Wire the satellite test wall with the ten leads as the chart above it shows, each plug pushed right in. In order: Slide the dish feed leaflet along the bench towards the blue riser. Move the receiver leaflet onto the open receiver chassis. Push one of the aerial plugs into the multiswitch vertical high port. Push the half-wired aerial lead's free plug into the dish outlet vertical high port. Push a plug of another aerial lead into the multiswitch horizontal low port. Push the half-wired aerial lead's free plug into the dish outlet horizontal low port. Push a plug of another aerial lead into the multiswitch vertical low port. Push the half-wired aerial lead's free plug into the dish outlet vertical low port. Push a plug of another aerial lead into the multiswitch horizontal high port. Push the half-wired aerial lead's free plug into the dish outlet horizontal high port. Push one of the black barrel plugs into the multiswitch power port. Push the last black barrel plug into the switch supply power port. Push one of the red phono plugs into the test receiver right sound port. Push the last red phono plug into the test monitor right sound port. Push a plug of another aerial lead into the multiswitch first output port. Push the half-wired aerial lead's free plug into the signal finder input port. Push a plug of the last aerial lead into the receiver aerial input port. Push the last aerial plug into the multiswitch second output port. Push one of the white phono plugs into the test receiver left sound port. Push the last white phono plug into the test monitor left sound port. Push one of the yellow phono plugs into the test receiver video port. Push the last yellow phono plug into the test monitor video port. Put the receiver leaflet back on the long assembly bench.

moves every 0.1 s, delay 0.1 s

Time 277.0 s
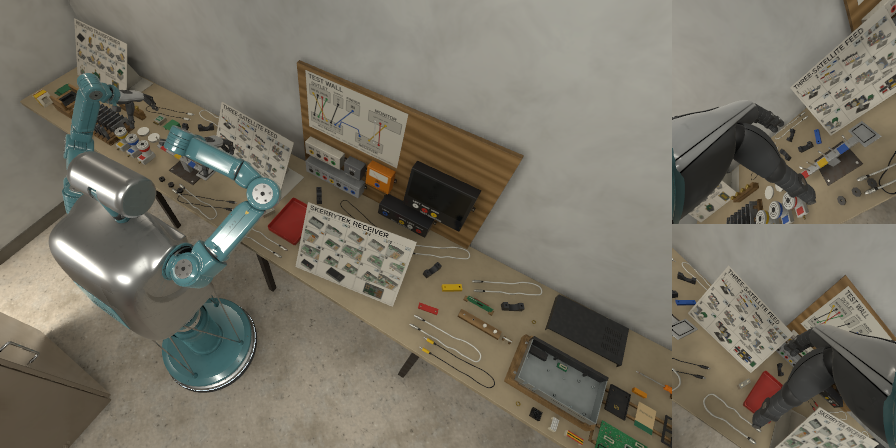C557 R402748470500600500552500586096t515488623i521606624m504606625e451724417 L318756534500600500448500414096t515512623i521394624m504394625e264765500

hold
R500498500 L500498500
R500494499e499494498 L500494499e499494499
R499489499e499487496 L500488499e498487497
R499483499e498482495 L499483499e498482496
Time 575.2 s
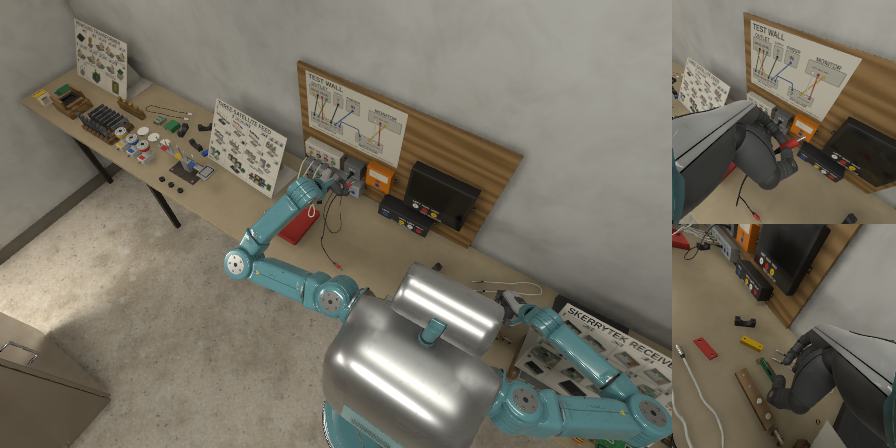C557 R637808362479598499511503599010t518529606i518565608m506543574e680749275 L513744437574567507529479407000t518465606i519444608m507454563e437752378

L540541494489498512500t503483490i504516489
L543538494491497513500t503481488i504518487
L544538493492497512500
L543538493494497510500
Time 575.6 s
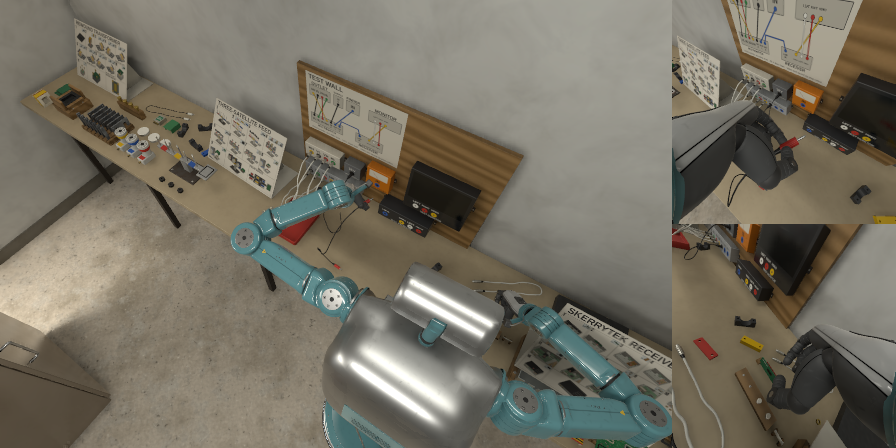C557 R637808362479598499511503599010t518529606i518565608m506543574e680749275 L529762434560580495536468412000t518464606i519445608m507454563e444739391

L540540493497498507500e538478534
L537543492500499504500
L535545492504499502500
L533547491505499501500
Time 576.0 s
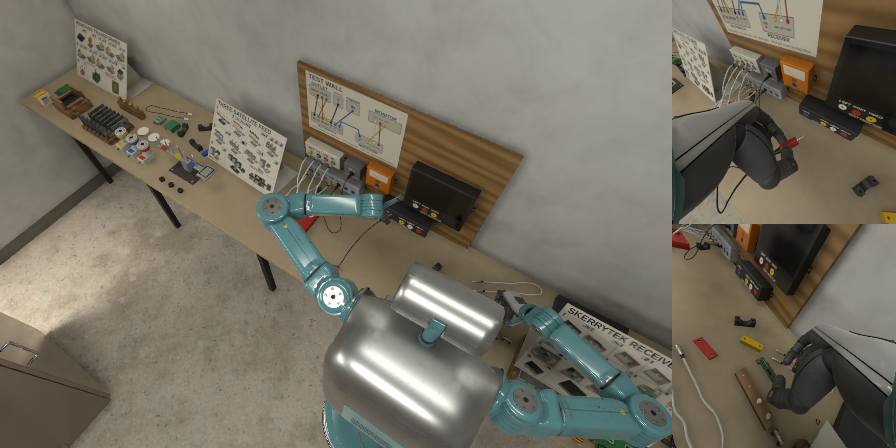C557 R637808362479598499511503599010t518529606i518565608m506543574e680749275 L547780431550586492542468415000t519464606i519445608m507454563e461730407

L532548492505499500500
L531549493505498500500
L527552497504495500500e547529517
L523555501501492501500e541541511
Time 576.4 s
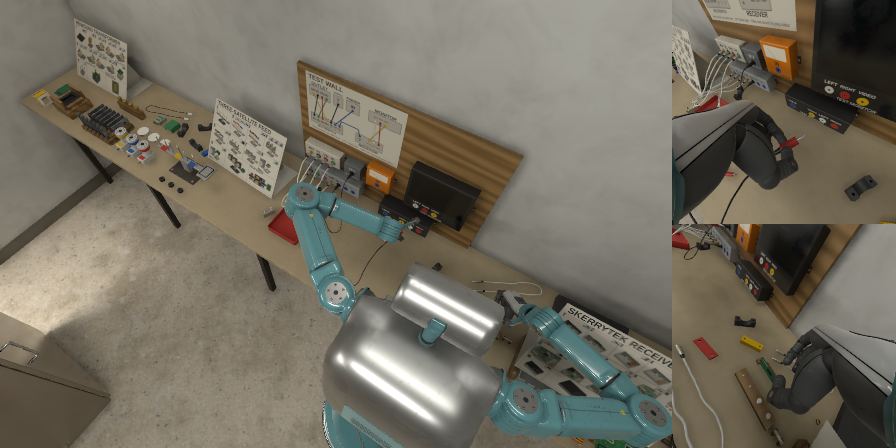C557 R637808362479598499511503599010t518529606i518565608m506543574e680749275 L561802428549587499544475414000t519464606i519445608m507454563e480734418

L519558505499489501500e534552504
L516559509498486501500e529557497
L516554514498483501500e526556492
L517545520498482501500e526550488
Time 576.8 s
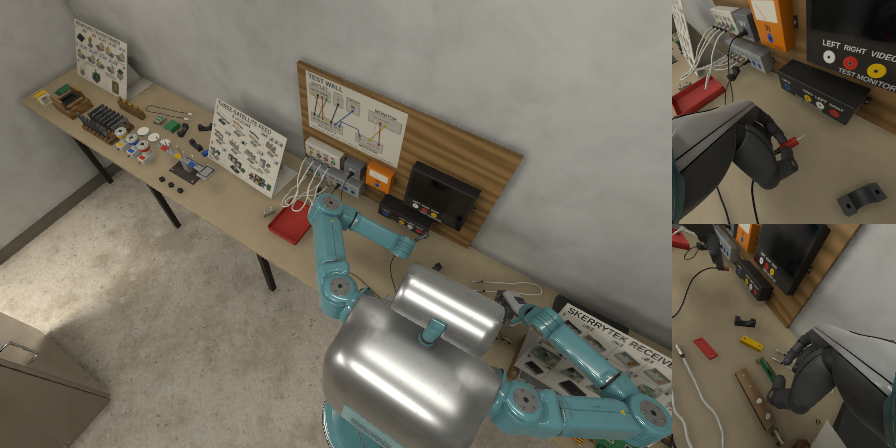C557 R637808362479598499511503599010t518529606i518565608m506543574e680749275 L570826430547588506557475422000t519464606i519445608m507454563e496754420

L518533525499482501500e526541486
L518522527500482500500e527532486
L513514523501486500500e522523488
L508508516501491500500e514516491
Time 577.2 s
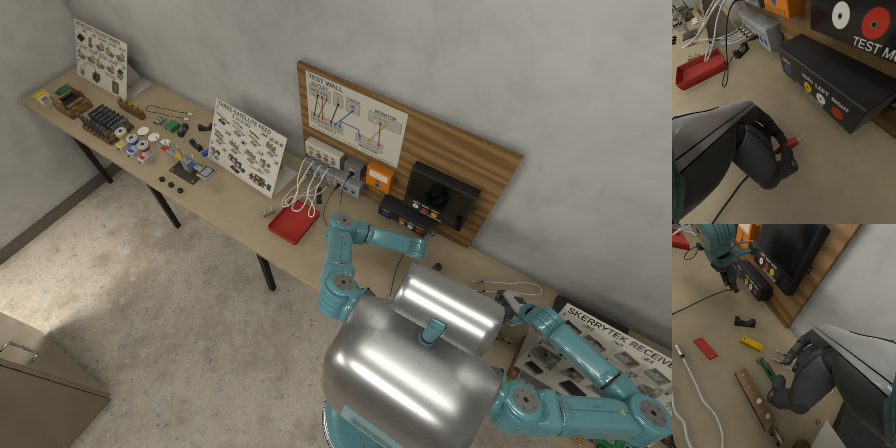C557 R637808362479598499511503599010t518529606i518565608m506543574e680749275 L578842439543589515576474440000t519464606i519445608m507454563e508772415

L503503509500495500500e506508495
Lt502483490i504517489
L500499502t501485491i503515490m500500499
Lt501489494i502511493
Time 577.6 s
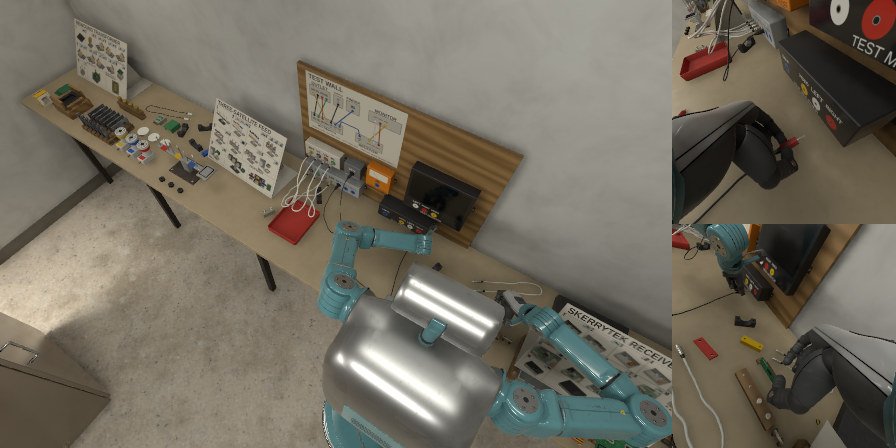C557 R637808362479598499511503599010t518529606i518565608m506543574e680749275 L580844443541589519581474447000t519464606i519445608m507454563e512777412

Lt501492496i502509495
hold
Lt501491495
hold
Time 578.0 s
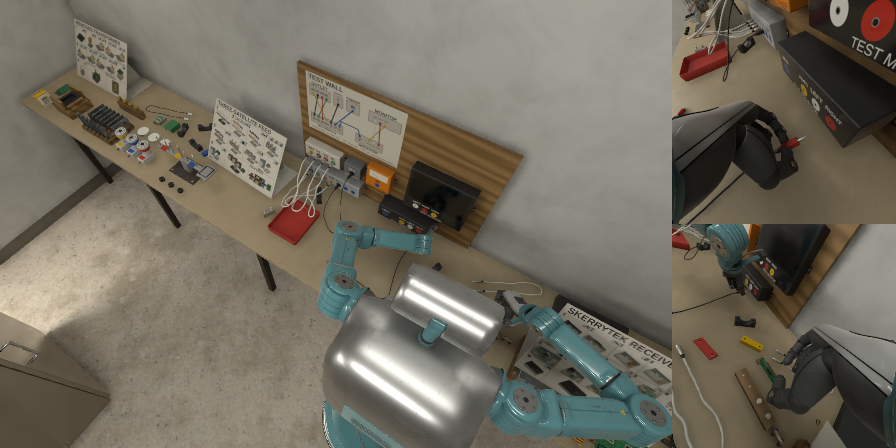C557 R637808362479598499511503599010t518529606i518565608m506543574e680749275 L580844444541589519581474447000t518465606i520445608m507454562e512777412

hold
L504500507
L508501514499501501500
L509501517499502501500
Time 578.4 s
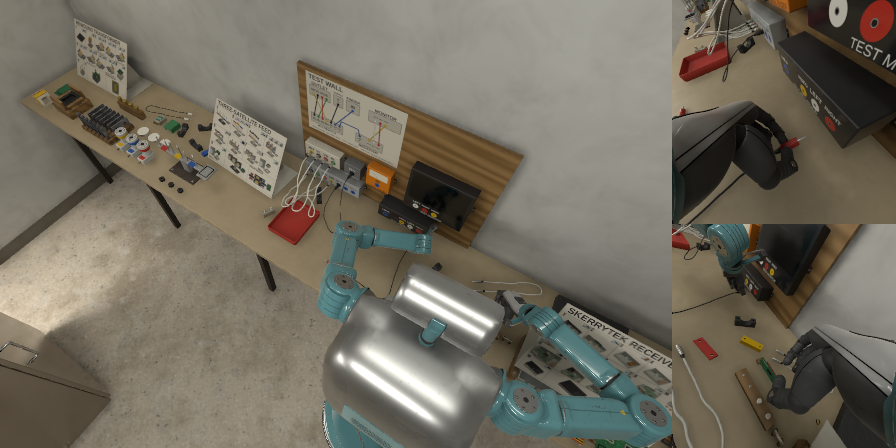C557 R637808362479598499511503599010t518529606i518565608m506543574e680749275 L580844445541589519581474447000t518465606i520445608m507454562e513776412

L508501516499502501500
L505500510
hold
hold
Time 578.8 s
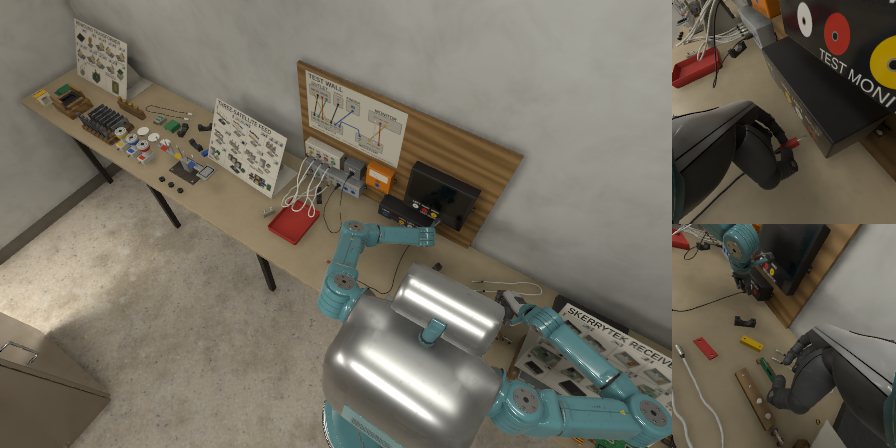C557 R637808362479598499511503599010t518529606i518565608m506543574e680749275 L584845451540590517580474446000t518465606i520445608m507454562e518776412

hold
L500502502
L500504504
L501503504
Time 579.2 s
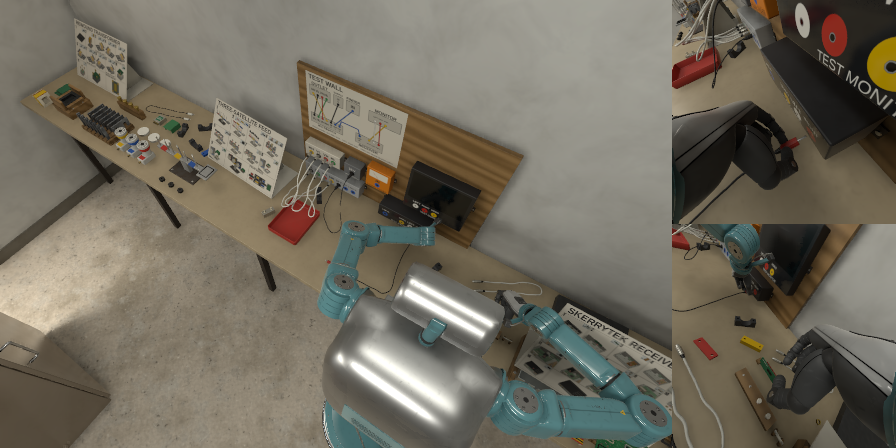C557 R637808362479598499511503599010t518529606i518565608m506543574e680749275 L584845451540590517580474446000t518465606i520445608m507454562e518776412

L502501503
L503500504
L503499505499500500500
L505497504496498502500
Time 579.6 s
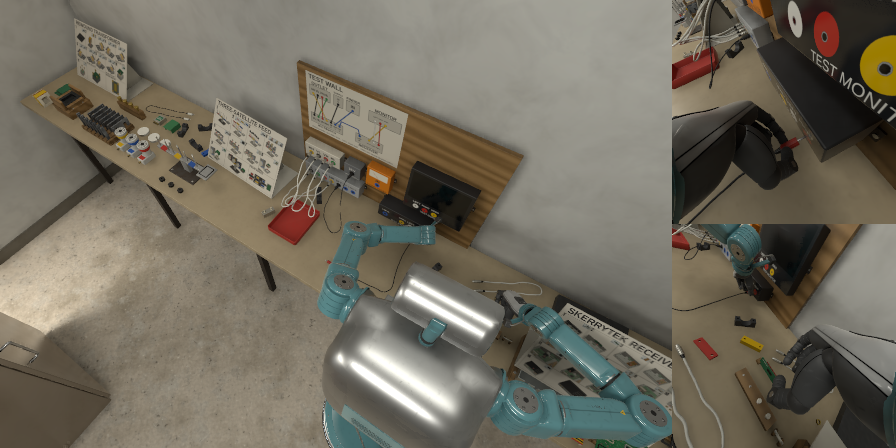C557 R637808362479598499511503599010t518529606i518565608m506543574e680749275 L585846453540590517580474446000t518465606i520445608m507454562e519776411

L506495504494497504500
L505495503496498503500t502489494i501511493m500500501
L503497502498499501500t503487493i502512492
Lt502485492i501514490
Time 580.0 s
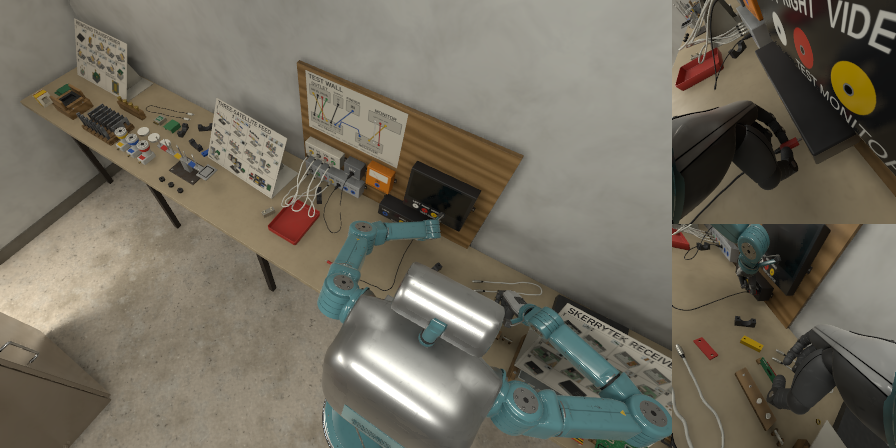C557 R637808362479598499511503599010t518529606i518565608m506543574e680749275 L586845454536593512583474450000t518465606i521444608m507454563e524774411

L502499500t503483491i501516488
Lt503484491i503514490
Lt503485492
Lt502489495i502511494m500500499
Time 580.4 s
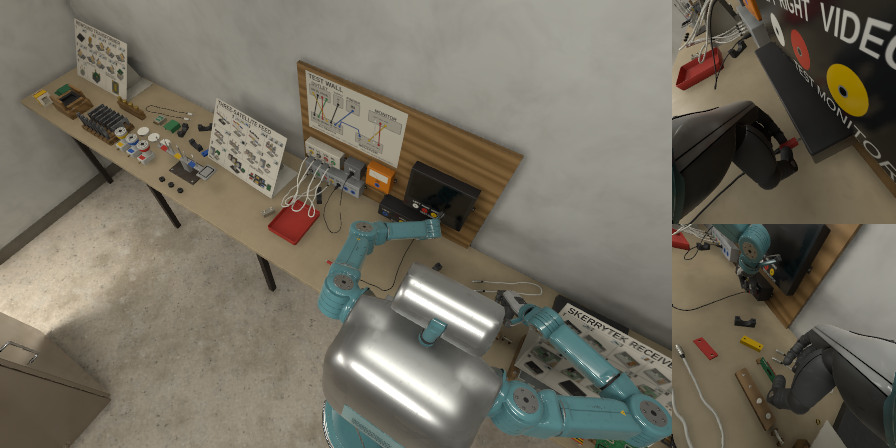C557 R637808362479598499511503599010t518529606i518565608m506543574e680749275 L586844454536592512583474450000t518464606i519444608m507454563e525774411

L501500501t503491496i502509495
L502500502t502490495i501510494
L503500503501500499500t502488494i501512492
L503499504t503486492i503513491m500500501
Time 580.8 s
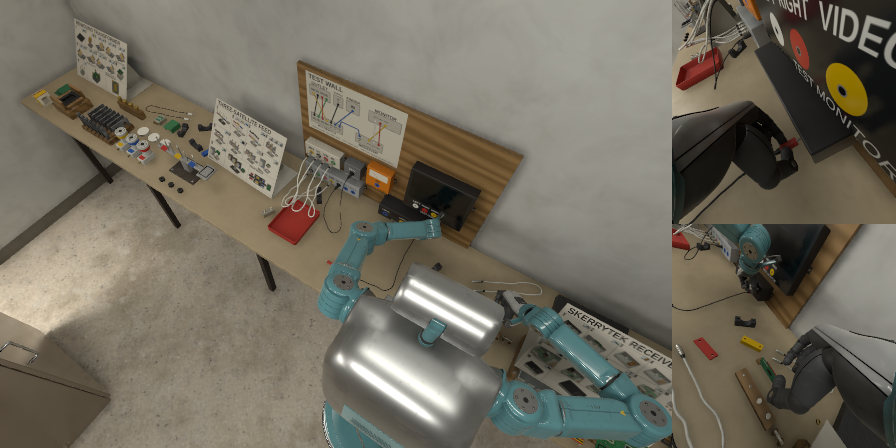C557 R637808362479598499511503599010t518529606i518565608m506543574e680749275 L586844454537592512583474450000t518464606i519444608m507454562e525774411

L504499505t503485491i503515490
L506498505t503483490i503517488
L506498506t504481489i504518487
L506497506
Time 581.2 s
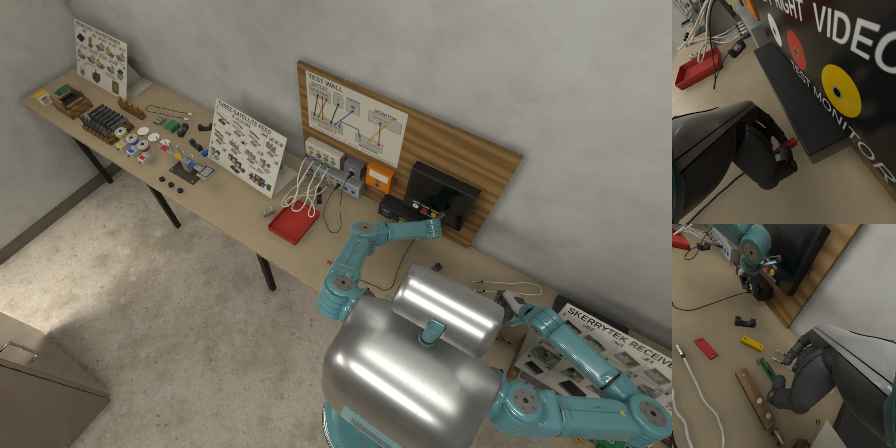C557 R637808362479598499511503599010t518529606i518565608m506543574e680749275 L587845455536592512583474450000t517464606i519444608m507454563e526774410

L506497506
L505496506
L504497504
L504498503
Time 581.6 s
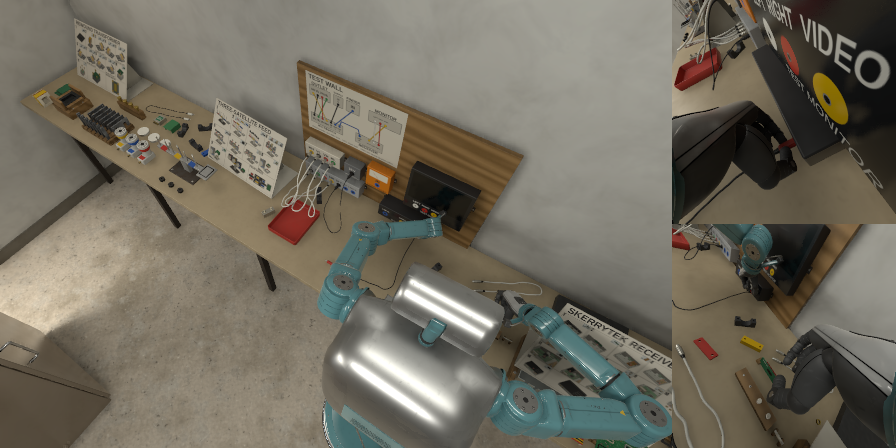C557 R637808362479598499511503599010t518529606i518565608m506543574e680749275 L587844455537592512583474450000t517464606i519444608m507454563e527774410

L504499503
hold
hold
R494506504500503502500
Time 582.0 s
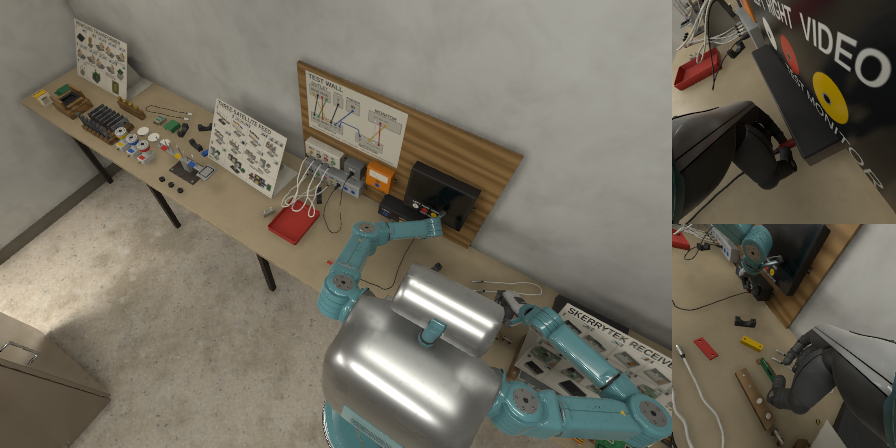C557 R637808362479598499511503599010t518529606i518565608m506543574e680749275 L587844456537592512583474450000t517464606i519444608m507454563e527774410

R485512508501507505500 L504498504
R472521513502512508500
R463528518504516511500 L505498505
R459530520505518512500
